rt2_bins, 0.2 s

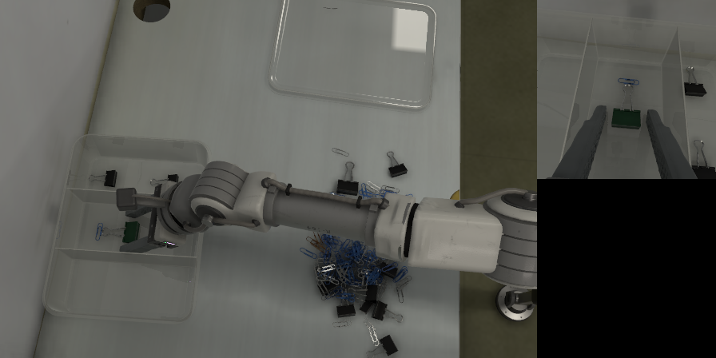R 53 843 20, -2 61 -79, 100 4 0, 46. Camera -196 608 932, 36 4 -93, 11 -99 0

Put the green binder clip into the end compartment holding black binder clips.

0 128 128 128 128 128 128 229
